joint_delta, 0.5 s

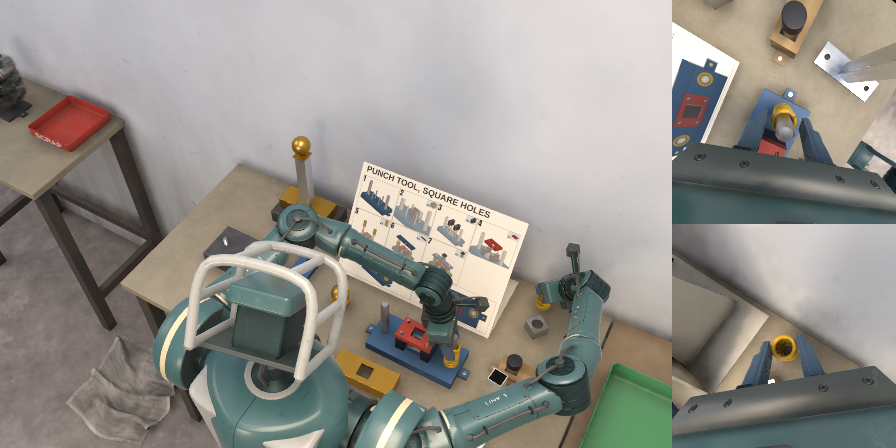R joints 99 42 -121 56 -39 46 -53, 668 -307 76, 43 44 -79, 71 -70 -1, 34. L joints 101 -8 -100 81 99 -66 12, 399 -181 100, 7 -24 -97, -97 -25 -1, 45. Torso joints 317. Base. Camera -396 -442 1429, 55 38 -75, 52 -85 -5

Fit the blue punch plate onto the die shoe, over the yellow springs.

R630504478513499603544466 L574605535600546447557521
